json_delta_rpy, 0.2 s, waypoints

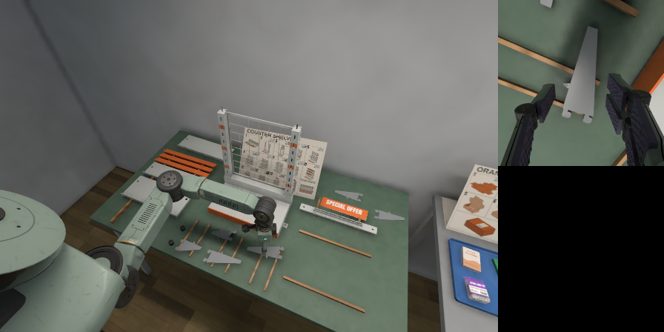R 631 -314 816, 0 0 -100, 91 41 0, 62. Base. Camera 140 -499 1796, 64 31 -70, 41 -91 -2

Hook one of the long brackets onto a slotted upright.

{"arm": {"position": {"x": 1.6, "y": 2.0, "z": -15.0}, "rotation": {"roll": 0.1, "pitch": -0.2, "yaw": 0.3}}, "base": {"forward": 0.0, "left": -0.1, "turn_left": 0.0}}
